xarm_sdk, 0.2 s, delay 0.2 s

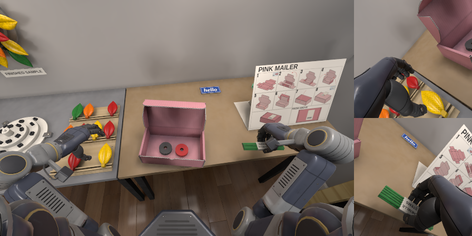R 384 -325 917, 1 -1 -100, 100 5 0, 26, tips 15 20 124, 20 62 125, 4 62 125, -12 61 122, -27 59 109. L 367 300 934, 25 -9 -97, -91 32 -26, 75, tips 15 -2 124, 21 -92 125, 4 -92 125, -13 -92 121, -28 -94 107. Base. Head 0 52. Camera 107 0 1431, 61 0 -79, 0 -100 0
right.set_servo_cartesian([383.5, -325.5, 916.9, 179.7, 0.5, 92.6])
right.set_gripper_position(234)
right.move_thumb(14.6, 20.4, 124.4)
right.move_index(20.5, 61.9, 125.0)
right.move_middle(3.9, 61.6, 125.4)
right.move_ring(-12.3, 60.8, 121.9)
right.move_little(-27.0, 59.2, 109.4)
left.set_servo_cartesian([367.1, 299.5, 933.8, -164.8, -0.1, -109.2])
left.set_gripper_position(667)
left.move_thumb(15.4, -1.6, 124.3)
left.move_index(20.7, -92.3, 125.1)
left.move_middle(3.6, -91.6, 125.2)
left.move_ring(-12.6, -91.9, 121.4)
left.move_little(-27.8, -94.0, 107.5)
base.move(0.0, 0.0, 0.0)
head.move(0.1, 52.1)

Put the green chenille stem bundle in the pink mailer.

right.set_servo_cartesian([351.2, -229.7, 921.2, 180.2, -0.1, 91.1])
right.set_gripper_position(104)
right.move_thumb(13.4, 33.4, 121.7)
right.move_index(21.0, 55.3, 123.0)
right.move_middle(4.1, 58.0, 124.2)
right.move_ring(-11.9, 57.8, 120.9)
right.move_little(-27.1, 59.1, 109.4)
left.set_servo_cartesian([367.0, 299.5, 933.8, -164.8, -0.2, -109.2])
left.move_thumb(15.5, -1.6, 124.3)
left.move_middle(3.7, -91.8, 125.2)
left.move_ring(-12.5, -91.6, 121.4)
left.move_little(-27.8, -93.2, 107.6)
